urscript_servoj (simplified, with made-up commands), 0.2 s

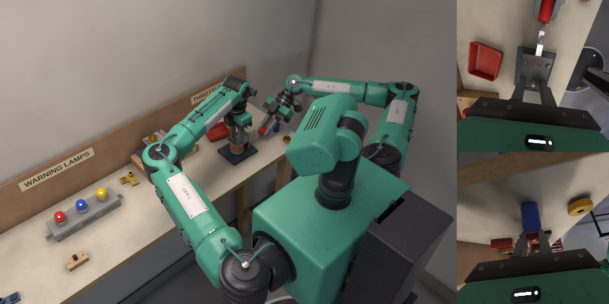R joints 77 70 -83 99 -52 65 -71, 561 -307 30, 2 73 -68, -100 3 0, 23. L joints 93 -6 -86 72 91 -94 -14, 565 -171 80, 0 -1 -100, -100 3 0, 30. Torso joints 558. Base. Camera -247 549 1041, 55 -46 -69, -66 -75 -2
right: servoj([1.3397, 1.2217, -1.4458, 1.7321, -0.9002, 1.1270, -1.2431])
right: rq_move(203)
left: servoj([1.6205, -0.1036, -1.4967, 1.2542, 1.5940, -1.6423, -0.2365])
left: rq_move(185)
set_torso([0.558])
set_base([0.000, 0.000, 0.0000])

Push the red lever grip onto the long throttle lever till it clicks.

right: servoj([1.3353, 1.2162, -1.4472, 1.7321, -0.9020, 1.1212, -1.2421])
right: rq_move(255)
left: servoj([1.6065, -0.1022, -1.5056, 1.2555, 1.5869, -1.6286, -0.2385])
set_torso([0.557])
set_base([0.000, 0.000, 0.0001])
